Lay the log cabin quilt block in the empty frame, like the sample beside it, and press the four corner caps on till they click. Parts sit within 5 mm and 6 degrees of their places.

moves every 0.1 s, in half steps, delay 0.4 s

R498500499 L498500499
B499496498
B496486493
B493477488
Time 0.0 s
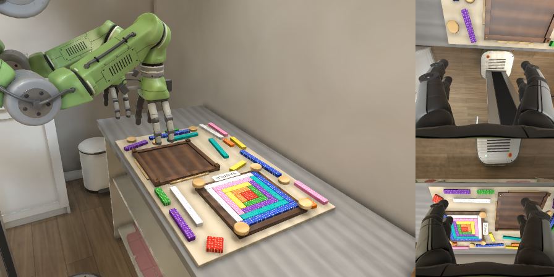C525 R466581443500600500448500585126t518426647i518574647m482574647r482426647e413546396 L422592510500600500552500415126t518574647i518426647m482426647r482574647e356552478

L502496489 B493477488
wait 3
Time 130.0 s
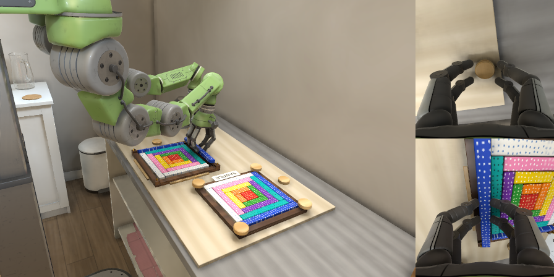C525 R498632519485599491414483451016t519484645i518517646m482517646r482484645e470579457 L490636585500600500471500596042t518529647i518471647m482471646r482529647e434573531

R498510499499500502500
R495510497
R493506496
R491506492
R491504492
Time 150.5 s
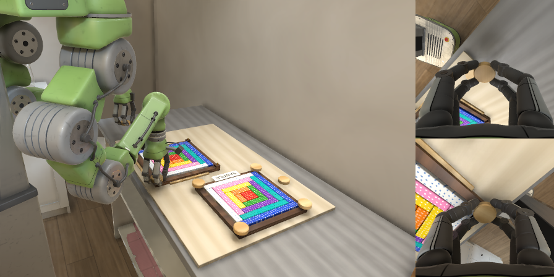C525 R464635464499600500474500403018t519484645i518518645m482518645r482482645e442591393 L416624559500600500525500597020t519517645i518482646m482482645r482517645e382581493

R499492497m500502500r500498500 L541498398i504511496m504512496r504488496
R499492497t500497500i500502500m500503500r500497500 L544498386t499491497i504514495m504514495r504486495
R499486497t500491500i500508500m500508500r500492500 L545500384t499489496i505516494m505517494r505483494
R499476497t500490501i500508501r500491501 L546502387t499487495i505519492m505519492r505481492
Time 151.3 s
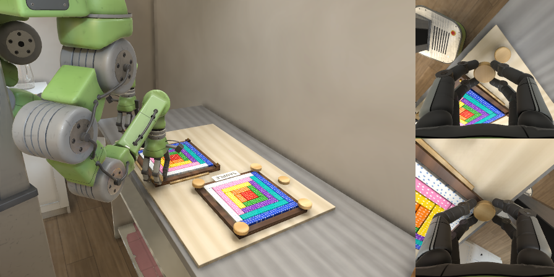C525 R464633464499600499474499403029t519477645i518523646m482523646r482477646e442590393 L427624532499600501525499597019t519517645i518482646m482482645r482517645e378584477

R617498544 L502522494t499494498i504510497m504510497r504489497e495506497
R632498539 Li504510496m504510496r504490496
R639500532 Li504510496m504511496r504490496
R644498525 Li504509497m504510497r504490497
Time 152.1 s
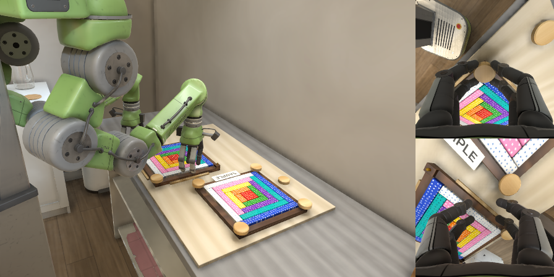C525 R495627475498600499475499403041t518471646i518528647m482529647r482471647e453585415 L434631516500600500525500597020t519517646i518482645m482482645r482517645e375589471

R645498502 Li504509497m504509497r504491497
R646498500 Li504509497m504509497r504491497
R643500498 Li504509497m504510497r504491497
R640502499 Li504509497m504510497r504491497
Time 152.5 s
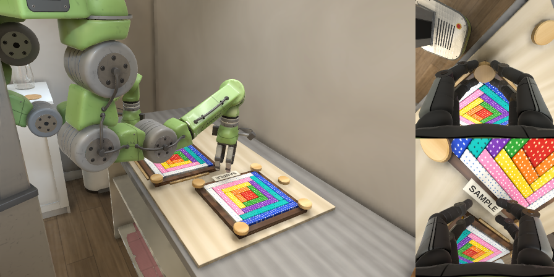C525 R521627478498600499475499403041t518471646i518528647m482529647r482471647e471582428 L434631516500600500525500597020t519517646i518481646m482482645r482517645e375589471

R619514497501498496500 Li504508497m504509497r504491497
R592528496 Li504508497m504509497r504491497
R553540496 Li504508497m504509497r504491497
R523538498 Li504508497m504509497r504491497
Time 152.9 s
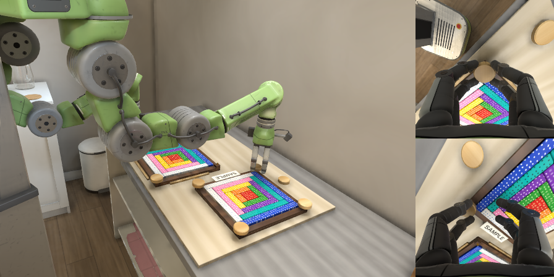C525 R555627479498600500476499403041t518471646i518528647m482529647r482471647e492574436 L434631516500600500525500597020t519517646i518481646m482482645r482517645e375589471

R503528499 Li504509497m504510497r504491497
Li504509497m504510497r504491497
R496502502 Li504509497m504510497r504491497
R496500502 Li504509497m504510496r504491497
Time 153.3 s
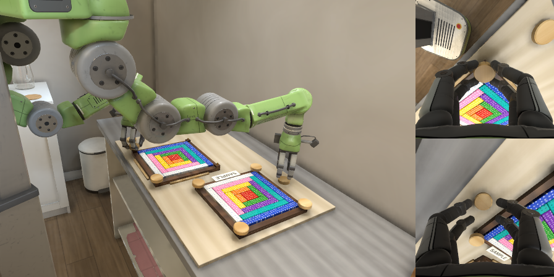C525 R575632478498600499477499403041t518471646i518528647m482529647r482471647e508567440 L434631516500600500525500597020t519517646i518481646m482482646r482517645e375589471

Li504509497m504510496r504491497
Li504509497m504510496r504491497
Li504509497m504509497r504491497
R496496499 L496500502i504509497m504510497r504491497
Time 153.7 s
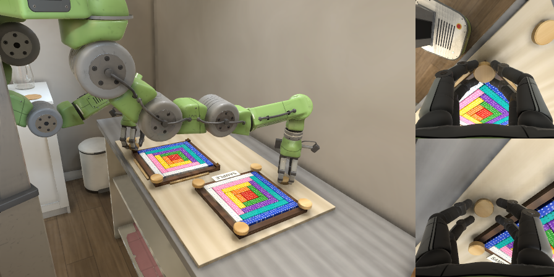C525 R575636478500600500477500403041t518471646i518528647m482529647r482471647e508568440 L434631516500600500525500597020t519517646i518481646m482482646r482517645e375589471

Li504509497m504510497r504491497
Li504509497m504510497r504491497
R497496501 Li504509497m504510497r504491497
Li504509497m504510497r504491497
L497500498i504509497m504510496r504491497
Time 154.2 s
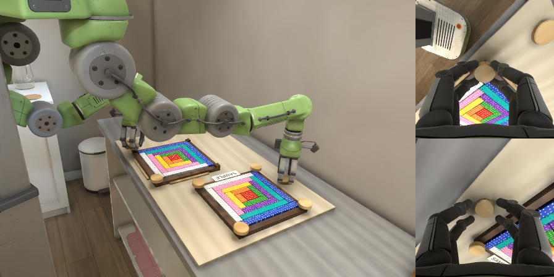C525 R575636478500600500477500403041t518471646i518528647m482529647r482471647e508568440 L434631516500600500525500597020t519517646i518481646m482482645r482517645e375589471

L497504498i504509497m504510496r504491497
L497508501503502499500i504509497m504510496r504491497
L497510501i504509497m504510497r504491497
L498510499i504509497m504510497r504491497
L498516499i504509497m504510497r504490497
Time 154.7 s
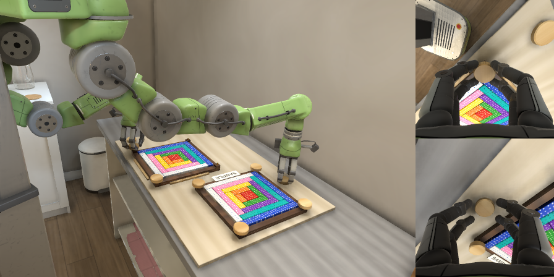C525 R575636478500600500477500403041t518471646i518528647m482529647r482471647e508568440 L434631516500600500525500597020t519517646i518481646m482482645r482517645e375589471

L498518499i504509497m504510497r504490497
L496520499t499493497i504510497m504511496r504490496
L496524499t499492497i504512496m504513495r504488495
Lt499490496i504515495m504516494r504485494
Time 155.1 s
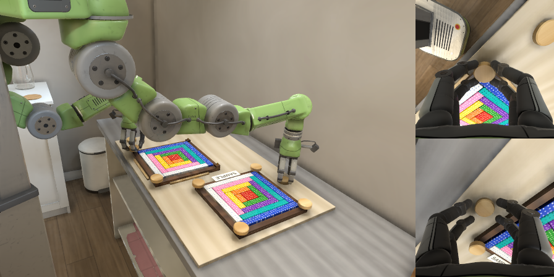C525 R575636478500600500477500403041t518471646i518528647m482529647r482471647e508568440 L434633516500600501526499597020t519517646i518481646m482482645r482517645e374590470

Lt499487495i505519493m505520493r505481493
L496514499t499485494i505522491m505521491r505480492
Li505522491m505522491r505479492
R497502501t500503500i500497500m500496500r500504500 L496512499t499490496i503516495m503515495r503485495
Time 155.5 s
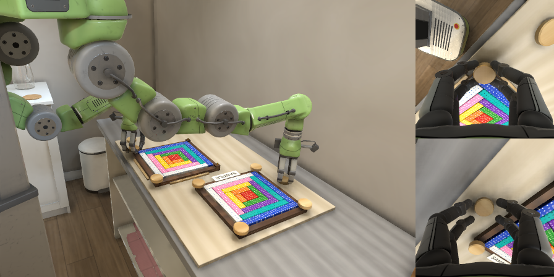C525 R575636478500600500477500403041t518471646i518528647m482529647r482471647e508568440 L434635516500600502526498597020t519517645i518482645m482482645r482517644e374592470

R499514502t500508500i500491500m500495500r500509500 L496506499t500497499i501505499m501505499r501496499
R499522502500502500500t500510500i500494500m500494500r500505500 L496498499t500501500i500499500m500499500r500501500
R499516502t500505500i500495500m500494500r500505500 L497494498t500501500i500499500m500499500r500501500
Rt500503500i500496500m500494500r500504500 L497492498t500502500i500498500m500498500r500501500
R497498498501500498500t500506498i500490497m500489497r500510497 Lt500502500i500498500m500498500r500502500
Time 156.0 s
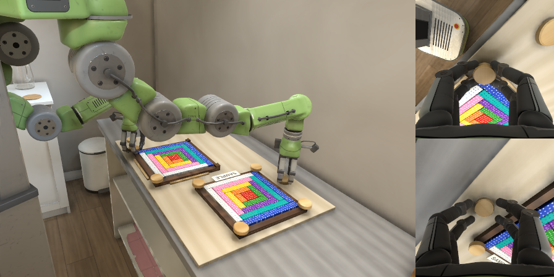C525 R575636478500600500477500403038t518473646i518527647m482527647r482473647e508568440 L434635516500600502526498597019t519517645i518482645m482482645r482517644e374592470

R497500498t500516494i500476490m500474490r500524490 L497490501t499507500i500494500m500493500r500506500
Rt500523489i500467483m500466482r500534482 L497482501t499509501i500493501m500491501r500509501
R498494499t500518492i500474488m500471487r500530486 L496472502m500493501r500508501
R496470499t499514494i500479491m500478491r500523490 L493466514
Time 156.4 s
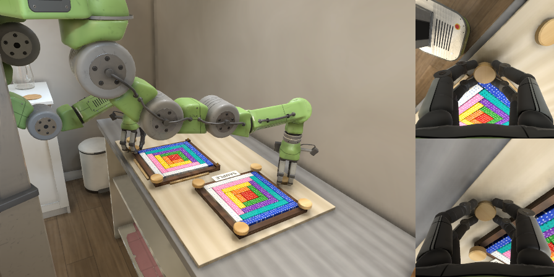C525 R575639478500600500476500403024t518481646i518521647m482523647r482479647e508569440 L434634516500600501526499597025t519520646i518479646m482480645r482520645e374591470

R493448500t498512495i500482493m500482493r500520492 L487468534500498500500i500498500r500502501
R478436505t498511496i500484494m500485494r500518493 L477478564498498499500
R457442510t498510496i500485494m500486495r500516494 L469492590498498499500
R427464519t498509496i500486494m500487495r500515494 L464502606500498500500
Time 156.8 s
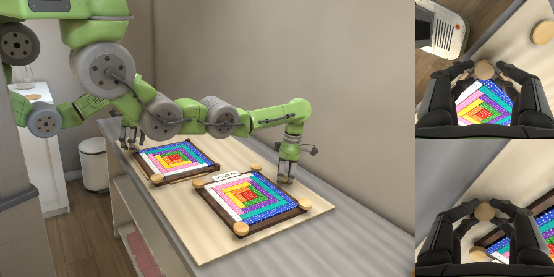C525 R575638478500600500476500403016t520484645i518516645m482517645r482482645e508569440 L434630516500600501526499597040t518528646i518473647m482472646r482528646e374589470

R400486528t499508497i500487495m500488496r500514495 L464508606500498500500
R378498532i501488495r501513495 L469522587500498500500
R373498533499502502500i501488496m501488496 L478536559
R371500532i501488496m501488496 L487542530
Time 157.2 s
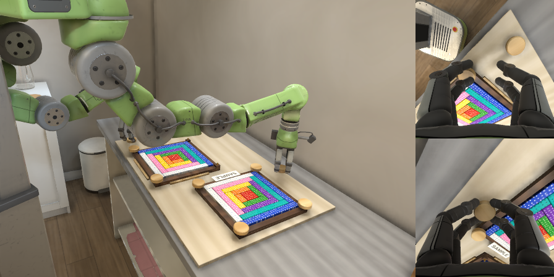C525 R570627479501600501476501403017t520484645i518517645m482518645r482482645e504568440 L429627531500600500525500597042t518529647i518471646m482471646r482529647e378586475

R372500531t498507497i501488496m501489496r501513496 L495536511
R374502532i501488496m501489496r501513496 L497520501
R381504532i501488495m501489496r501512495 L498506499
R404512525501502503500i501488495m501489496r501513495
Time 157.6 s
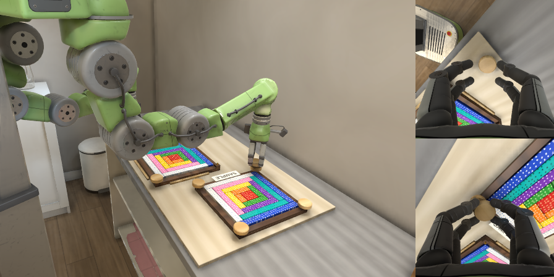C525 R550626485501600501476501403017t520484645i518517645m482518646r482482645e489576438 L424631546500600499524501597042t518529647i518471646m482471646r482529647e381586485

R430518519t499509497i501487495m501488496r501514495
R463520509i501486495m501487496r501515495 L501498498
R486516503499500502500t499510496i501485494m501486495r501515494
R497510498i501486494m501486495r501515494
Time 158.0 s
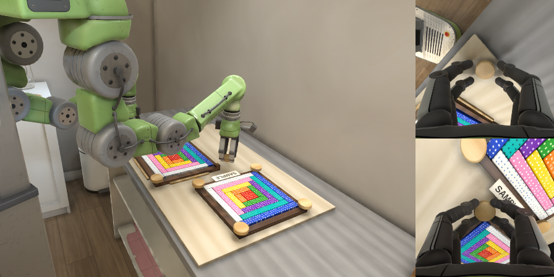C525 R525627492501600500475501403018t519483645i518517646m482518646r482482646e474582436 L424636547500600500524500597042t518529647i518471646m482471646r482529647e381589485

Rt499509496i501486495m501487495r501514495
Ri501487495m501487495r501514495
Rt499509497i501487495m501487495r501514495
Ri501486495m501487495r501514495
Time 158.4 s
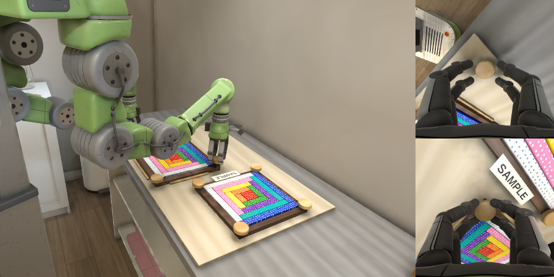C525 R516630495500600500474500403018t519483645i518517645m482518646r482482646e469585435 L424636547500600500524500597042t518529647i518471646m482471646r482529647e381589485

Rt499510496i501485494m501486495r501515494
R501500498i501485494m501486495r501515494
Ri501486495m502487496r501514495
Rt499509497i502486495m502487496r502514495
R499498497i502486495m502487496r502514495
Ri502486495m502487495r502514495
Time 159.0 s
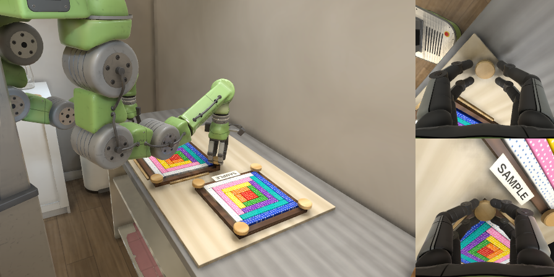C525 R516631494500600500474500403018t519483645i518517645m482518646r482482646e469585435 L424636547500600500524500597042t518529647i518471646m482471646r482529647e381589485

Ri502487495m502488495r502513495
R498500499t499508497i502488496m502489496r502512496
R500504500i502488496m502490497r502512496
R500508500i502488496m502490497r502512496
R499512497i502488496m502490497r502512496
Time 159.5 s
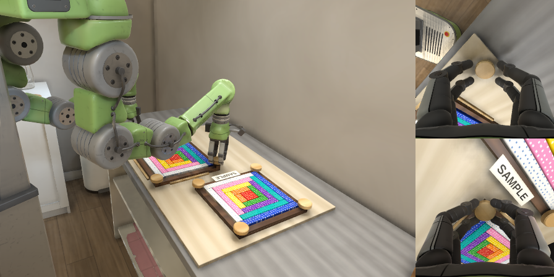C525 R516631494500600500474500403018t519483646i518518645m482518646r482482646e469585435 L424636547500600500524500597042t518529647i518471646m482471646r482529647e381589485

R499514497i502489496m502490496r502511496
R498516499i502489496m502490496r502511496
R498516499498500499500i502489496m502490497r502511496
R498522499i502488496m502489497r502511496
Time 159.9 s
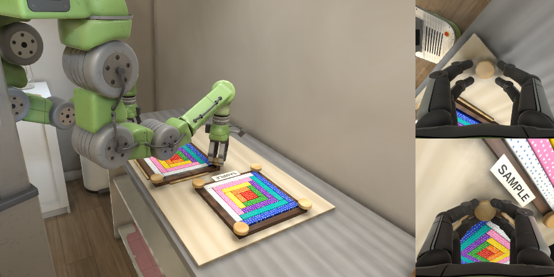C525 R516632494500600500474500403018t519483646i518518646m482519646r482482646e469585435 L424636547500600500524500597042t518529647i518471646m482471646r482529647e381589485

R499522497499500502500t499509496i502485495m502487496r502513496
Rt499509496i502484494m502485495r502513495
Rt500510496i500482493m500482493r500516494
R498518496t500511496i500481492m500480492r500518493
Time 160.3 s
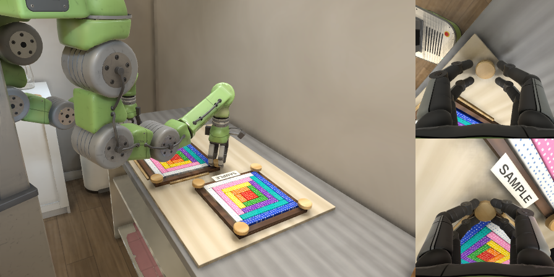C525 R516634495501600500474500403018t519484645i518518645m482519645r482483645e469587435 L424636547500600500524500597042t518529647i518471646m482471646r482529647e381589485

Ri500480492 Lr500499500
R498512496t499505498i500490497m500490497r500509497 L503508499502498501500t500494500i500506500m500505501r500493500
R499504497t499500500i500500501m500501500r500500501 L503520502t500489500i500511500m500510501r500489500
R499500497t499499500i500501500r500499500 L503522502t500495499i500507499m500507499r500493498
R499496497t500499500i500502500m500502501r500499500 Lt500485495i500522492m500522492r500478492
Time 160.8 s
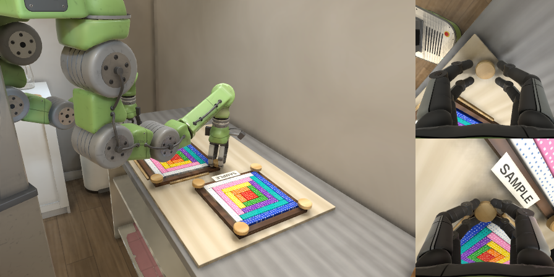C525 R516634495500600500475500403017t519485644i518518645m482519645r482484644e470587435 L424636547500600500524500597042t518529647i518471646m482471646r482529647e381589485

R498494496t500498500i500502500m500502501r500498500 Lt500497500i500503500m500504500r500497500
Rt500497500i500503500m500503500r500497500 Lt500493498i500510497m500510497r500489497
R499486497t499490501i500508501m500508500r500492501 Lt500484494i500524490m500523491r500476490
R498474499t499489501m500506500r500490501 L499500497t500483492i500526488m500525489r500473488
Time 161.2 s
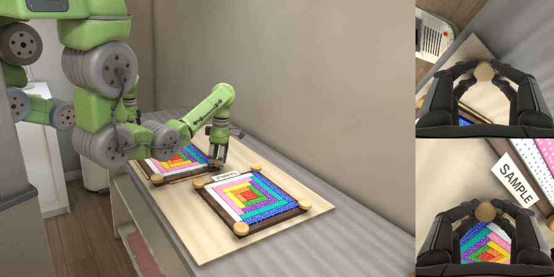C525 R516634495500600500475500403020t519483645i518520646m482521645r482482645e470587435 L424639548500600500523500597026t518521646i518479646m482478647r482521646e382591485

R495464504t499493501r500493501 L499486497t500488495i500520492m500518492r500479491
R489462509 L499466497i500518493m500516494r500481493
R483470515 L510450499t499491497i500517494r500482493
R481486518 L526448498i500516494m500515494
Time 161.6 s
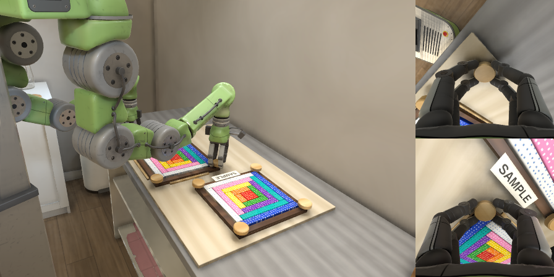C525 R516633494500600500474500403029t519478645i518524646m482525646r482478645e470586435 L424639548500600501523500597019t519518646i518482645m482482645r482518646e381591485

R485496516 L556458499r500483493
L588480498m500514494
L612494497499502502500t499491496i500515494r500484493
L623498495500502500500m501513495
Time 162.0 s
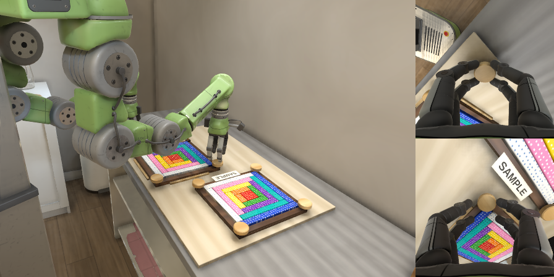C525 R514626496500600500475500403041t518471646i518529647m482528646r482471646e470582436 L425634548500600501523499597018t520517645i518483645m482483645r482518646e382588486

R498498499 L628498495t499492497r501484494
L629498494499502497500i501515494m501514495r501484494
L626498494t499491496i501516493m501515494r501482493
L623498495502502497500
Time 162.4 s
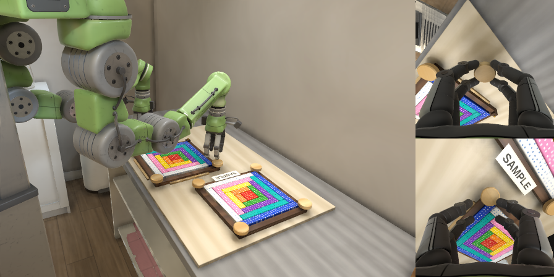C525 R512626499500600499475499403041t518471646i518529647m482528646r482471646e469582438 L441629547499600500523500597018t520517645i518483645m482483645r482518646e392584492

L606502496
L582506496t499490496i501517493m501515494r501482492
L550510497t499489496i501518493m501517493r501479491
L522510500i501519493m501518493r501479491
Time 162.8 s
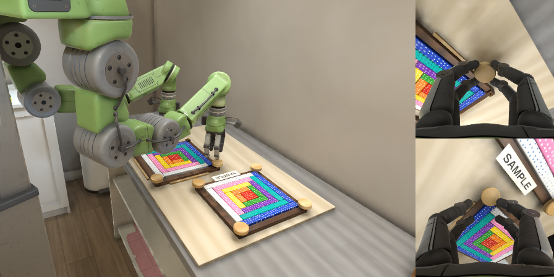C525 R512626499500600500475500403041t518471646i518529647m482528646r482471646e469582438 L467629547498600499525501597018t520517645i518483645m482483645r482518645e409579499

R497498498 L503508499i501519492m501518492r501480491
Li501519493m501518493r501480492
Li501518493m501517493r501480492
Lt498489496i501518493m501517494r501481492
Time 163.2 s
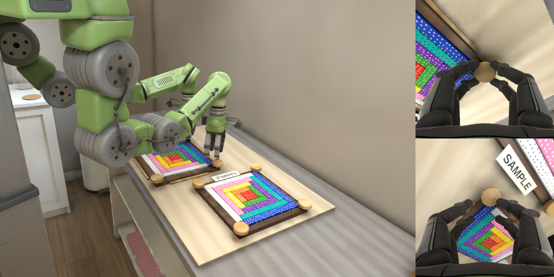C525 R513626499500600500475500403041t518471646i518529647m482528646r482471646e469582438 L484630546499600500525500597018t519517645i518483645m482483645r482518645e422573502

Lt498490496i501517493m501516494r501481492
L497500501498500499500i501517493m501516494r501481492
L497502501i501517493m501516493r501482492
L496506499498502499500i501517493m501516493r501482492
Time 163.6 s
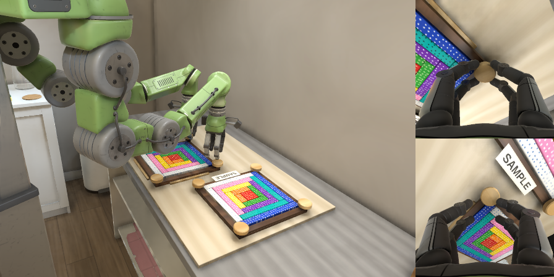C525 R512626499500600500474500403041t518471646i518529647m482528646r482471646e469582438 L486631546500600500525500597018t519517645i518483645m482483645r482518645e422574502

L497510498i501517493m501516493r501482492
L497514498i501517493m501516494r501481493
L498518499i501518492m501517493r501481492
L498518499t499489496i501518492m501517493r501481492
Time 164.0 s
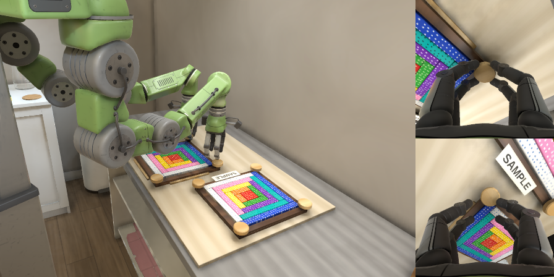C525 R512626499500600500474500403041t518471646i518529647m482528646r482471646e469582438 L486631546500600500525500597018t519517645i518483645m482482645r482518645e422574503

L497522498i501518493m502517493r501481492
L497522498i501519493m502518493r501480492
L497522498t499488495i502520492m502519492r501479491
Lt500487495i500521492m500520492
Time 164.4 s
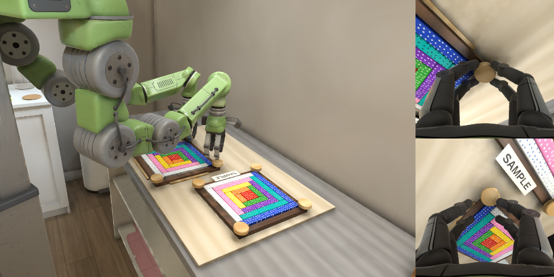C525 R512626499500600500474500403041t518471646i518529647m482528646r482471646e469582438 L486634546501600500526500597018t519517645i518483645m482482645r482517645e422575503

hold
Rt500499500i500501500m500502500r500499500 Lm500521492
R506496492t500493500i500507500m500507500r500493500 L497516498t499494498i500511497m500510497r500490497
R514492478t500491500i500509500m500509500r500491500 L496508499t499500500i500501500m500500501r500500501
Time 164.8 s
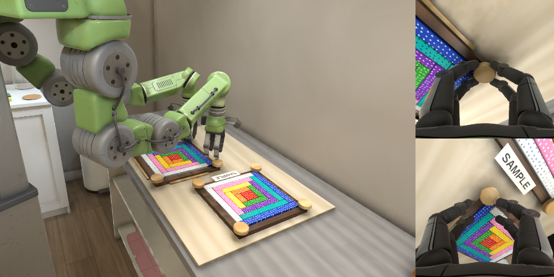C525 R512626498500600500475500403041t518471646i518529647m482528646r482471646e469582438 L486634546501600500526500597018t519516645i518483645m482482645r482517644e422575503

R529484449 L497502501t499501500i500499500m500499500r500501500
R543476420 L498500499t500502500i500499500m500499500r500501500
R556468398 L497496498t500502500i500499499m500499499r500502499
R560464391500500500500 L497494498t500503500i500498500m500498500r500503500
R553464401 L497484498t499512501i500491501m500490501r500511501
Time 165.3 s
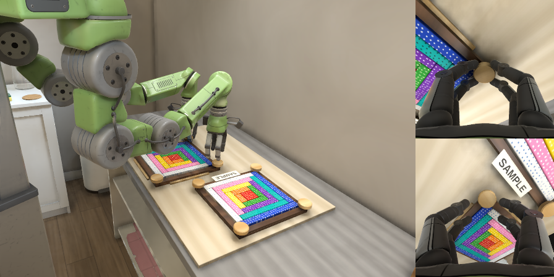C525 R514625496500600500475500403055t518464646i518535647m482535646r482465646e469582437 L486634546501600499526500597020t519517645i518481645m482481646r482518645e422575503

R541466424 L498466499t499517501i500482501m500482501r500518501
R524474453 L486452503t499515501m500485501r500515501
R510480478 L468446512i500491500
R500488493 L433450525m500497500
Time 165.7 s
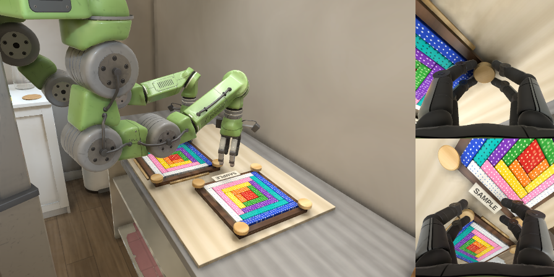C525 R524620478500600500474500403059t518462646i518537647m482537646r482462646e470579427 L486634546500600499526501597025t519519645i518479645m482478645r482520645e422575503

R496492499 L398458538
L371468547
L360470552
L375472547501500503500
